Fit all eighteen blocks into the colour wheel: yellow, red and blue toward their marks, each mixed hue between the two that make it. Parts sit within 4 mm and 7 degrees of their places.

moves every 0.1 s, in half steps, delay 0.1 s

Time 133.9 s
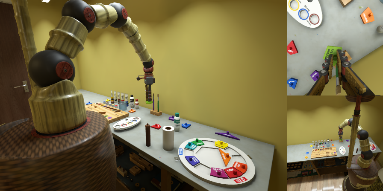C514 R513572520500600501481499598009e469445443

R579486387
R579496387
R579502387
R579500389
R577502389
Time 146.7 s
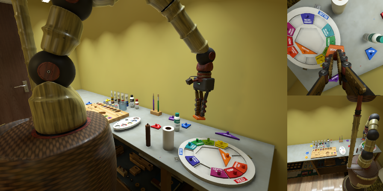C514 R575567421500600500472500596009e497435393

R580546395498544500500
R580572395498544498500
R576588399498542498500
R565596414500536496500
R550594433500528496500
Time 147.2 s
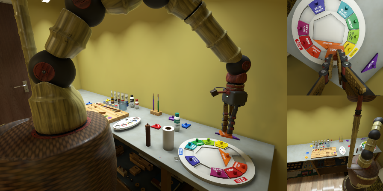C514 R596580394499600500511500599009e513449381

R529576458500518496500
R515552479498510498500
R504526496
hold
hold
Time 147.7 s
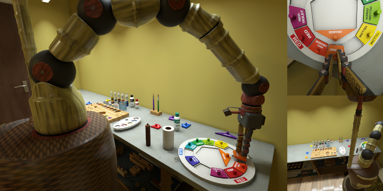C514 R604596384499600500526500596009e522463377

hold
hold
hold
R498502502
hold
hold
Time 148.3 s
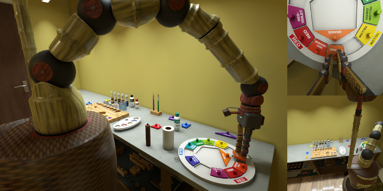C514 R604596384500600500526500597009e522463377

hold
R498502498502490500500
R498504498502482500500
R500506498502480498500
R500506498500482498500
